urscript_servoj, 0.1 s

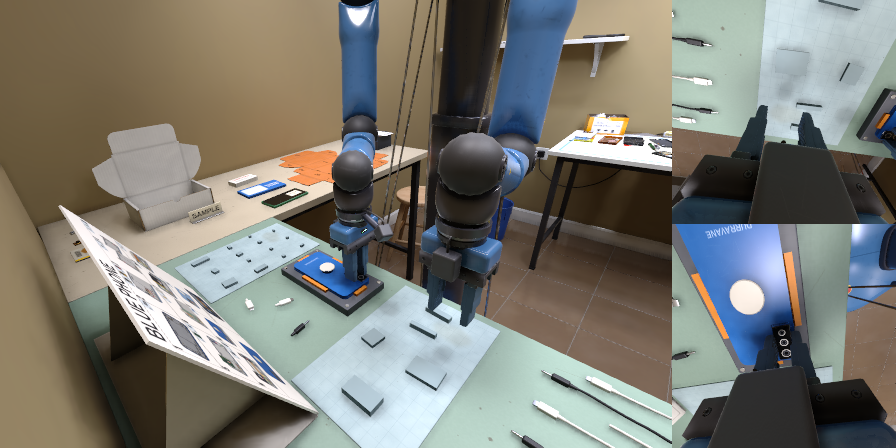R joints -39 11 86 0 -97 129, 410 49 840, 0 0 -100, -100 1 0, 20. L joints 10 4 106 0 -110 -10, 451 282 903, 1 0 -100, 0 -100 0, 42. Torso joints 747. Base. Camera 834 443 1252, -61 -64 -46, -70 71 -6
servoj([-0.6773, 0.1876, 1.5051, -0.0024, -1.6947, 2.2544]) # right
rq_move(201) # right
servoj([0.1770, 0.0738, 1.8478, 0.0007, -1.9147, -0.1812]) # left
rq_move(142) # left
set_torso([0.747])
set_base([0.000, 0.000, 0.0000])

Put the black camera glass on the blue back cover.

servoj([-0.6769, 0.1890, 1.5020, -0.0022, -1.6935, 2.2541]) # right
rq_move(160) # right
servoj([0.1777, 0.0743, 1.8466, 0.0010, -1.9143, -0.1817]) # left
set_base([0.000, 0.000, -0.0002])
